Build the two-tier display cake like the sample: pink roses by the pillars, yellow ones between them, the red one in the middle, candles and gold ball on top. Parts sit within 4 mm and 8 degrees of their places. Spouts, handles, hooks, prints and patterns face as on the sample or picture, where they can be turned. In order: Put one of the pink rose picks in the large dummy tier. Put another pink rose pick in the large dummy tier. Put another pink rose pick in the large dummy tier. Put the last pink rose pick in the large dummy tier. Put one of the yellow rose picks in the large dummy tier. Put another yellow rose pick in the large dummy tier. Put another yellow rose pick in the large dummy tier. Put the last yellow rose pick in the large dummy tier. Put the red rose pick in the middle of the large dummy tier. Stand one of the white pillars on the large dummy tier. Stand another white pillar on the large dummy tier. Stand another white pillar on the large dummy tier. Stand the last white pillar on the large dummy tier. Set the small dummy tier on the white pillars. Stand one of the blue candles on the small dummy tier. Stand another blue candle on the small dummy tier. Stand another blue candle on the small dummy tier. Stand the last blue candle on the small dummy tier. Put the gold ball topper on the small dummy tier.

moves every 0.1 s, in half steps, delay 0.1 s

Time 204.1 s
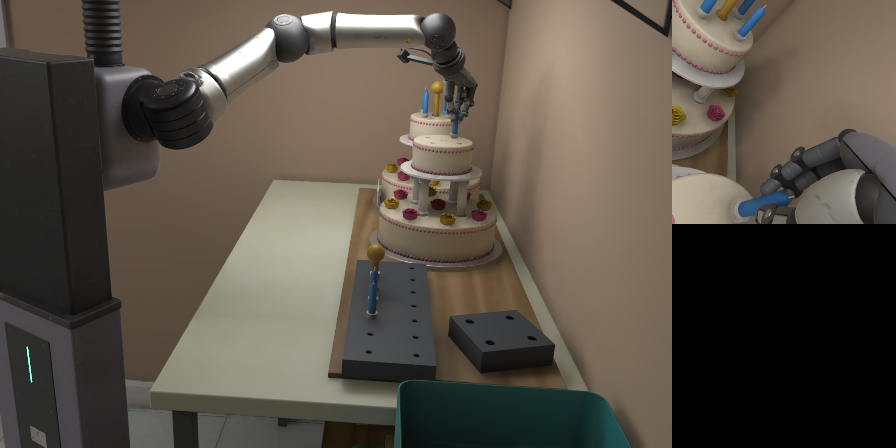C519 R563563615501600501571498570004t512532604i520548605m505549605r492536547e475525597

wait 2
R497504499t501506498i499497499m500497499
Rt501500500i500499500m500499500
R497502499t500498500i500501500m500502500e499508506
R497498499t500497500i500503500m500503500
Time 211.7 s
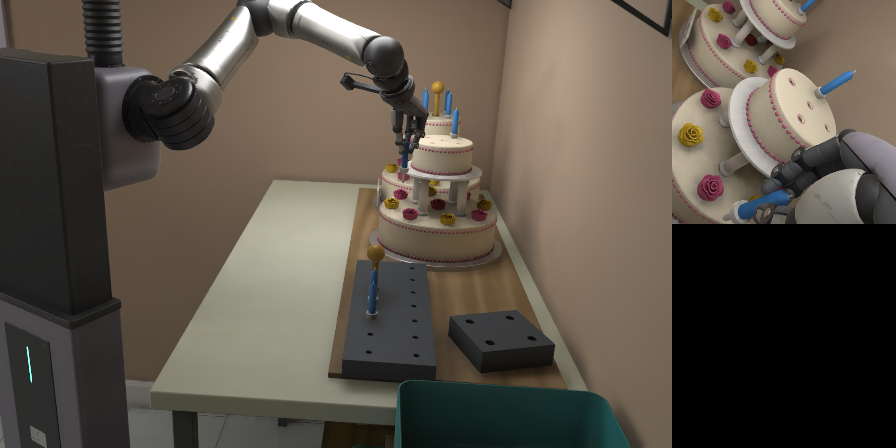C519 R536568581500600499564501576005t513532604i520549605m505549605r492535547e461513599

R539408603502482499500e501496497
R539410603502482499500e512498493
R541416606502482499500r500501499e523502488
R541422609500480500500t500509497i499496499m500495498e531506482
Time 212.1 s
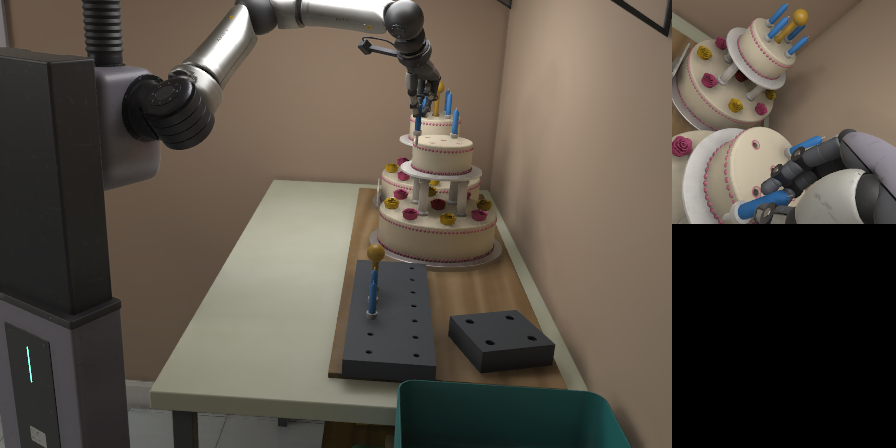C519 R543554598500600500556500583005t513532604i520549605m505549605r492536547e461512598

R538448601500482500500t500510496i499495498e540514484
R531486587502484499500t500511496m500494497
R522520562502488499500
R512536537
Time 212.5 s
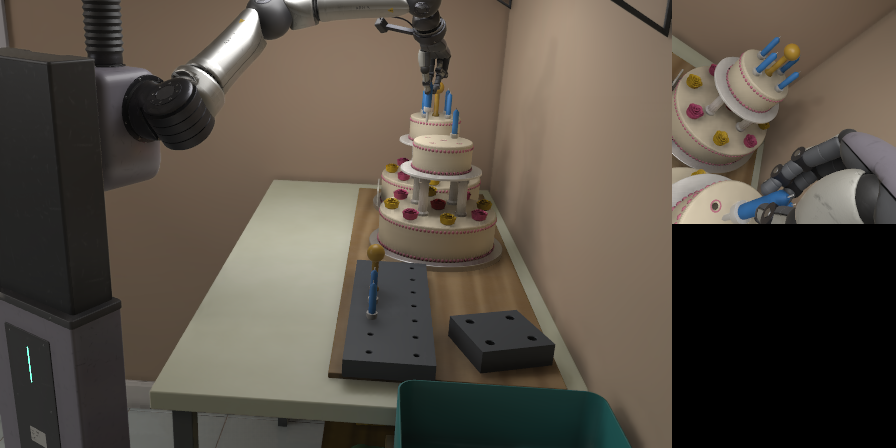C519 R549549613499600499548501587004t513532604i520548605m505549605r492536547e467515596

R504532517t499507498i500497499m500496498
R499520506
R497508499
hold
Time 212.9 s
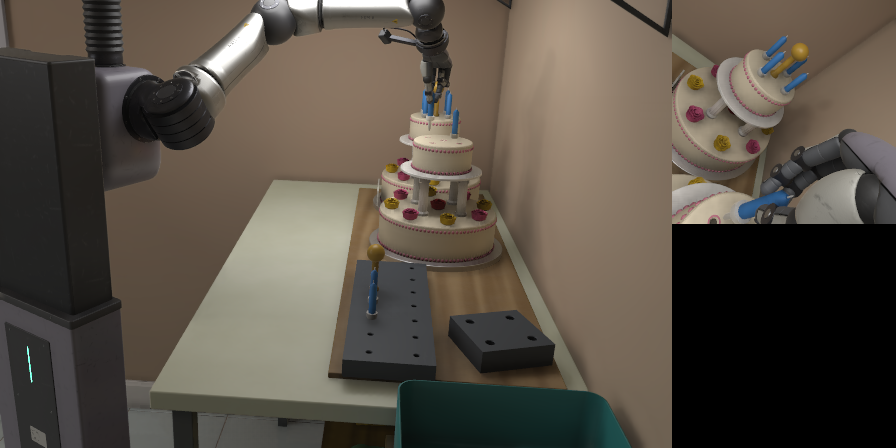C519 R550554615500600500547500588005t512532604i520548605m505549605r492536547e468517597

hold
hold
Rt501508497i499497499m500495498
R496498498
hold
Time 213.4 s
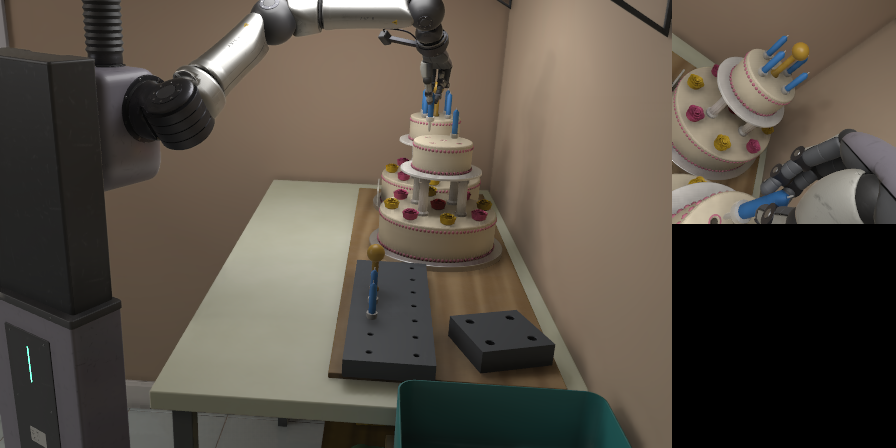C519 R550554615500600500547500588005t512532604i520548605m505549605r492536547e468517597

Rt500509497
hold
hold
R494506499
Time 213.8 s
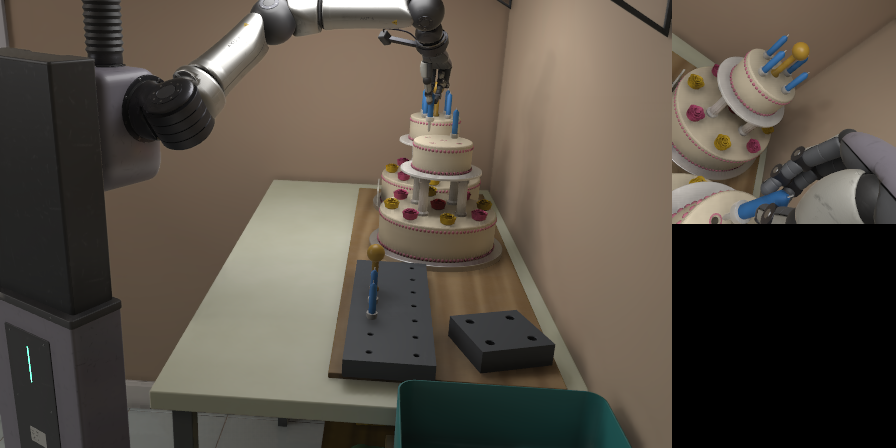C519 R550554615500600500547500588005t512532604i520548605m505550605r492536547e468517597

R493516497502500499500
R492522495i499496499m500494498
R495522496t501509497
R496514498
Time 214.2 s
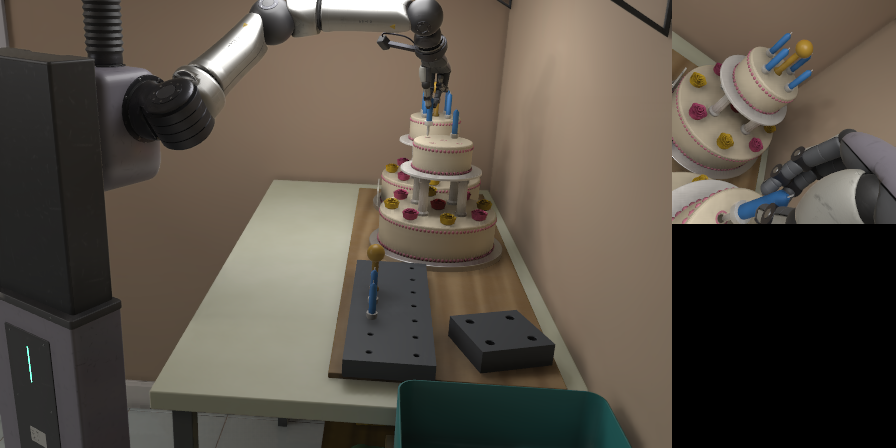C519 R549557614500600501547499588005t512532604i520548605m505549605r492536547e467517598

hold
hold
hold
hold
R496508498
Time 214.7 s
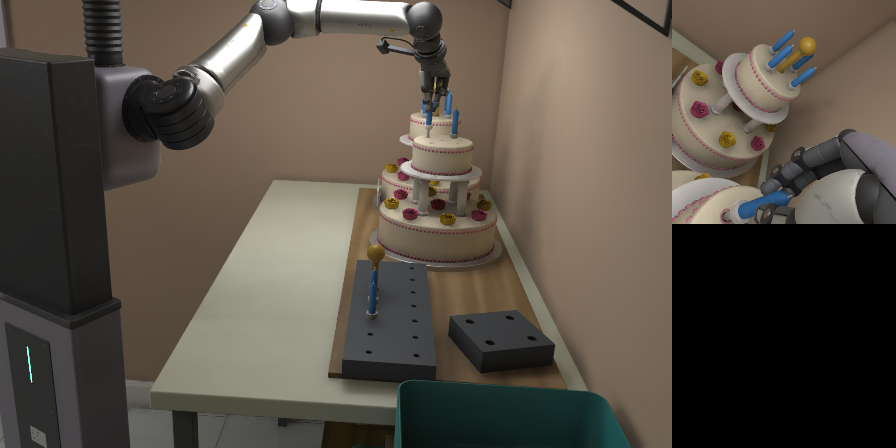C519 R549558614500600501547499588005t513532604i520548605m506549605r492536547e467517598

R496516498e498510508
R496524498
R498526497t500510497i499495498m499493497
R499524498
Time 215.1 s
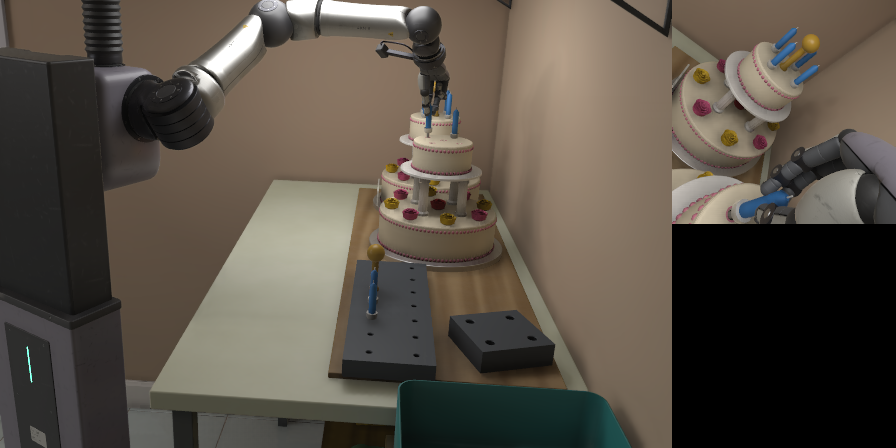C519 R549561614500600501547499588005t513531604i520548605m505549605r492536547e467518599

R499520498
Rt501511496i499497499m500494497
hold
hold
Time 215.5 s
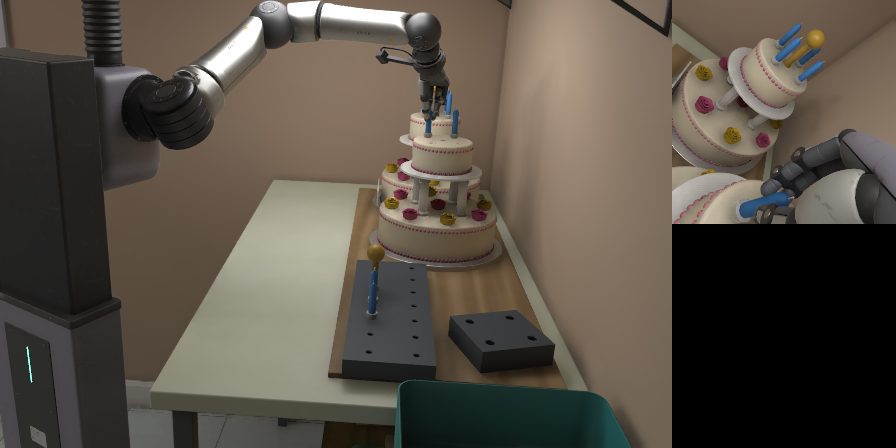C519 R549563614500600501547499588004t512532604i519548605m505549605r492536547e467519599

hold
Rt500505499i500498500m500497499
R497502499t500499500i500499500m500499500
Rt500498500i500501500m500501500
R499498498t500497500i500503500m500503500
R499496498t500497500i500505500m500504500
R499490498t500492500i500508500m500508500r500499502
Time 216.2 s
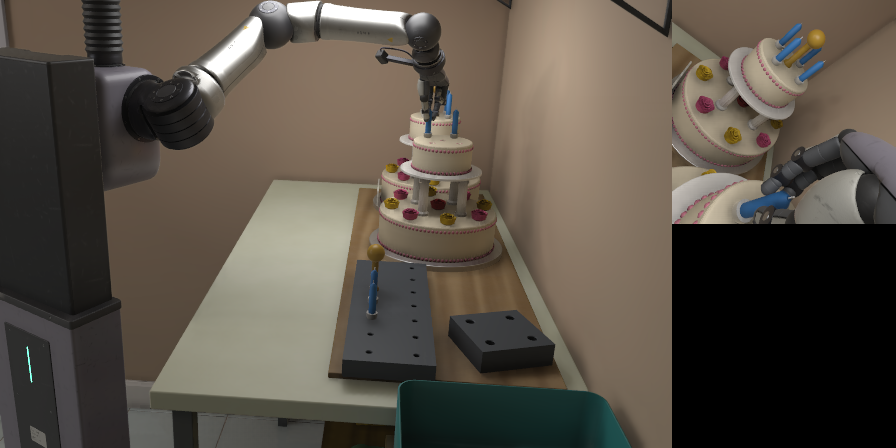C519 R549563614500600501547499588009t512529604i520550605m505551604r492536547e467519599

R497476499i500509500m500508501r500499504
R496458498i500505500m500505500r500499504
R494432490499502498500i500501500m500500501r500499505e495482489
R489416476499506498500m500499500r500499504
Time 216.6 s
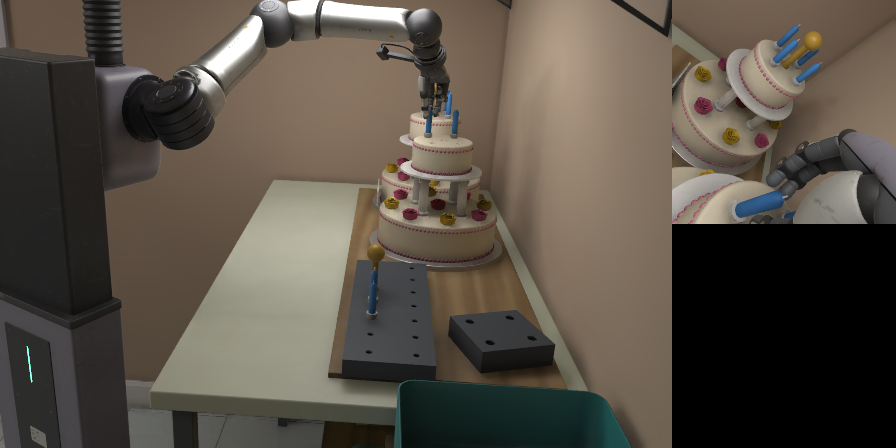C519 R549559613500600501547499588024t512522604i520558605m505559605r492535550e467517598

R477436441500512500500r500499504
R466470405500520500500e470468493
R459508379500524500500e467476500
R456532371500526500500e473482503
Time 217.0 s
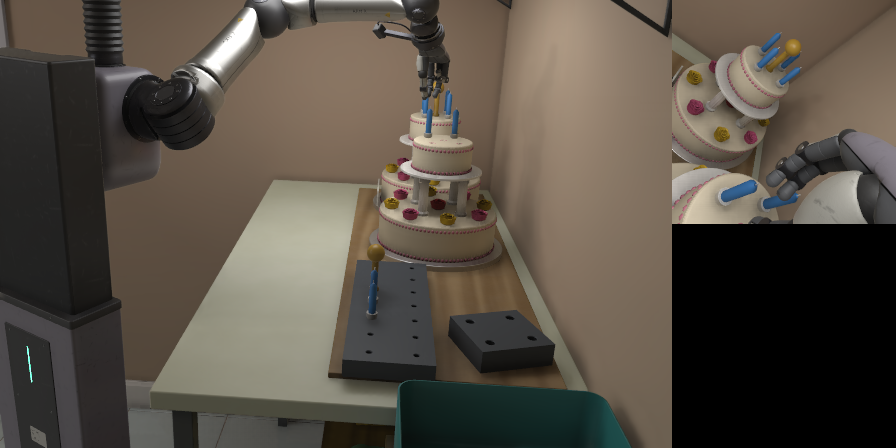C519 R546550603501600500554499584024t512522604i520557605m505557605r492534555e463512597

R456548371500526500500e481488500
R457556373500526500500e492490495
R457560373498526501500e502492492
R458562375498526501500e512494485
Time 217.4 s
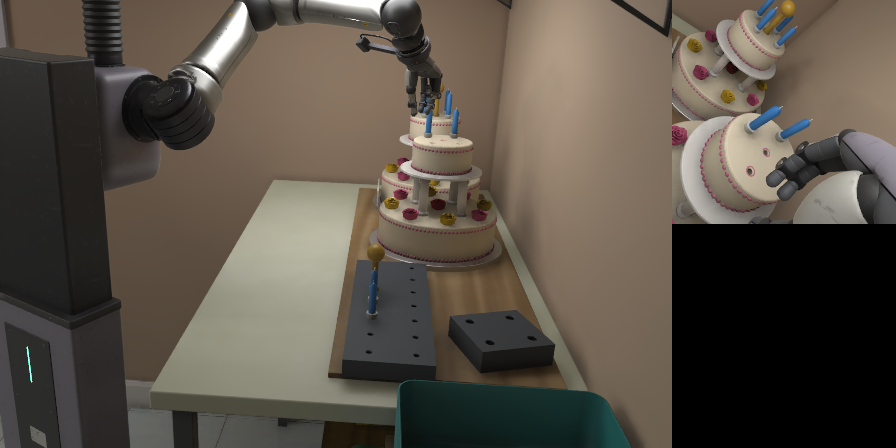C519 R539558583501600501565499576024t512522604i520557605m505557605r492534555e461510596

R458564375498526501500e520494480
R458566378498526501500e529496475
R458566378498526501500e537498469
R459568379498526501500e545500462
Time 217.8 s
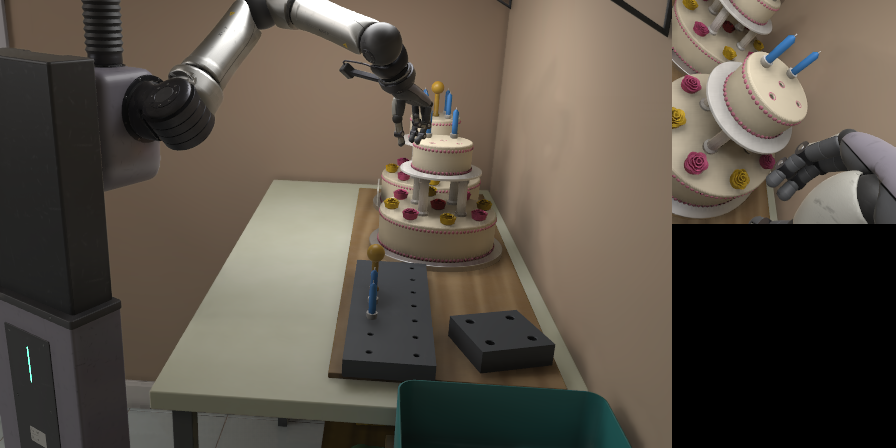C519 R533568562501600500576499565024t512522604i520557605m505557605r492534555e465509592

R460570381498526501500e554502454
R460572381500526500500e560504445
R461574383500524500500e564508436
R461578383500524500500e567514427
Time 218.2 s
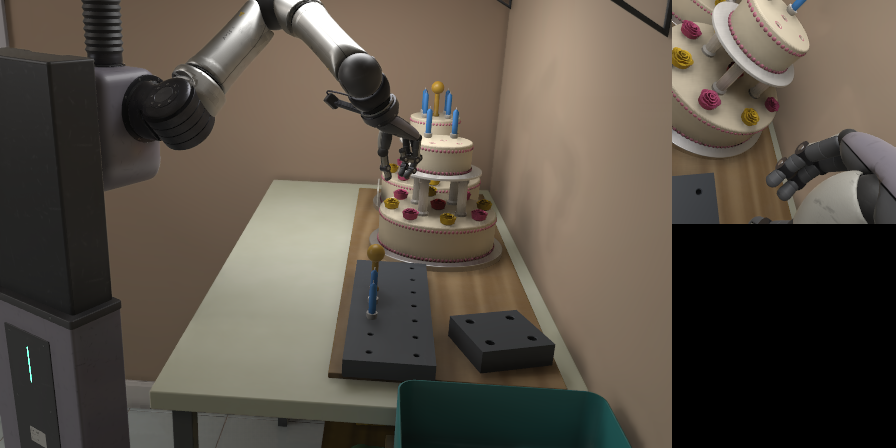C519 R527580542501600501585499553024t512522604i520557605m505557605r492534555e474509584

R462582387498522501500e568522421
R464588395498522501500e568528417
R470588415498518501500e562532423
R476586437498514501500e553534431
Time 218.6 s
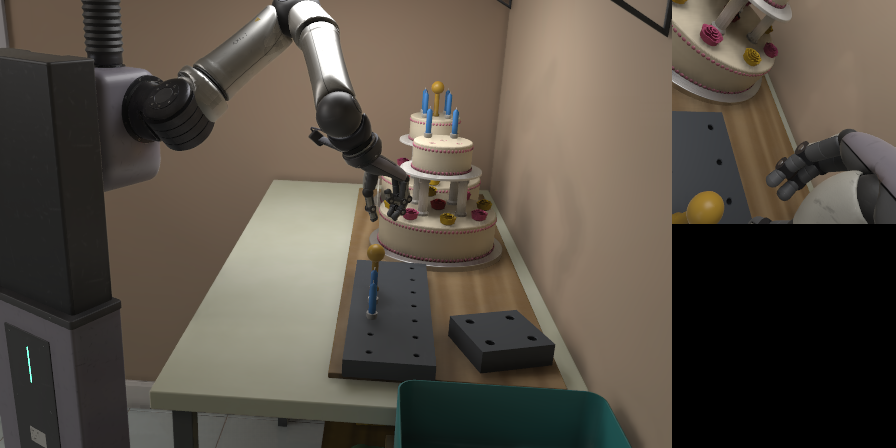C519 R521594524500600501591500542024t512522604i520557605m505557605r492534555e485513570

R485572462e539530449
R493556481e527526464
R496534493499502498500
hold
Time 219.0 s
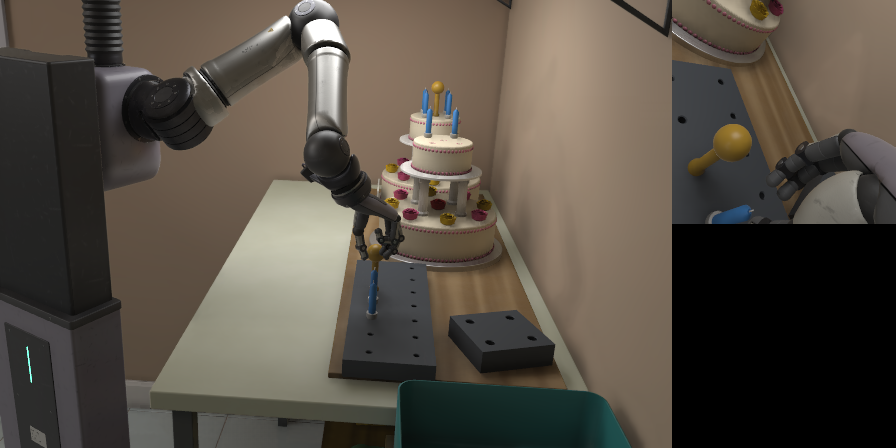C519 R519606517500600500592500538024t512522604i520557605m505557605r492534555e490518563

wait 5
R499500503
hold
hold
R499498503
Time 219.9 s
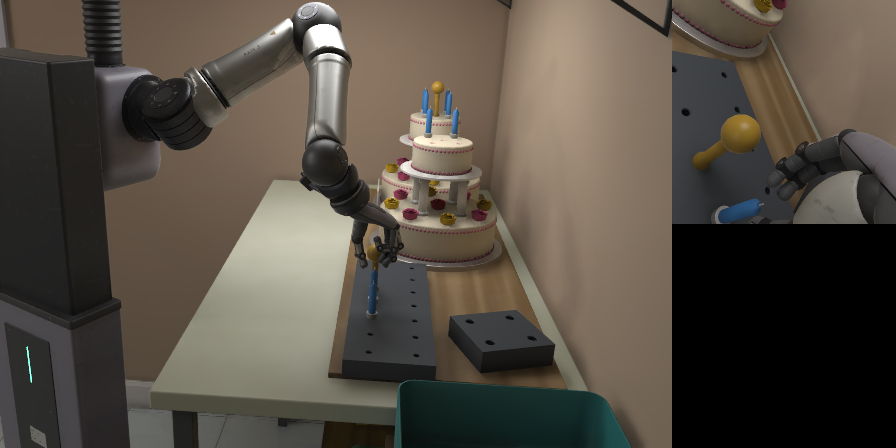C519 R519607517500600500593500538024t512522604i520557605m505557605r492534555e490518563

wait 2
R498514501
R498528501t500504500i500497500m500496500
R498540501
R498540501t500504500i500496500m500495500
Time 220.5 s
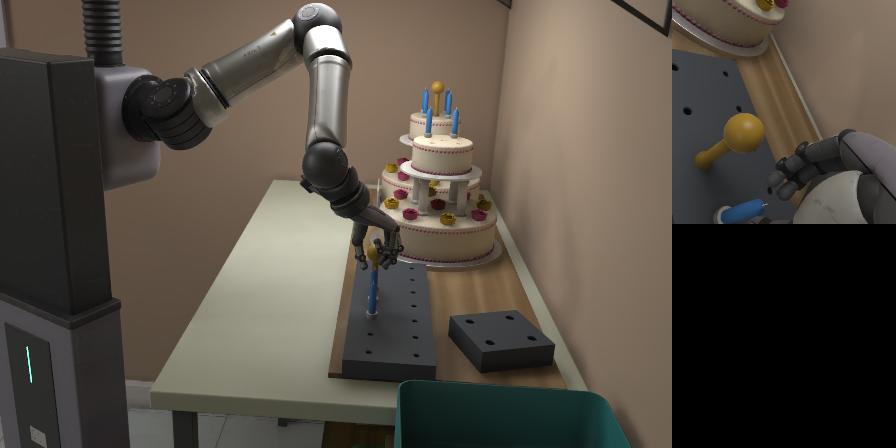C519 R519610517500600500593500537020t512523604i520556605m505556605r492534555e491519561

R498528501t500504500i500496500m500495500
Rt500504500m500495500
Rt500504500i500496500m500495500
Rt500504500i500496500m500495500
